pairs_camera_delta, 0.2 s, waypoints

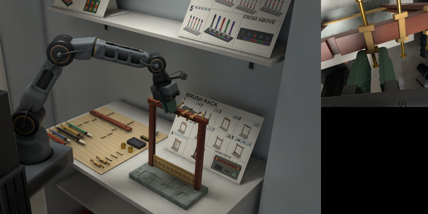R 38 7 1455, 28 89 35, 71 5 -70, 15. Base. Camera 986, 2 -90 -43

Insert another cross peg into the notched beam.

position x=+2 y=+2 z=-1 rotation rx=+2.4 ry=-5.1 rz=+8.4 grip=-15 | base forward=+0 left=+0 turn_left=+0.0
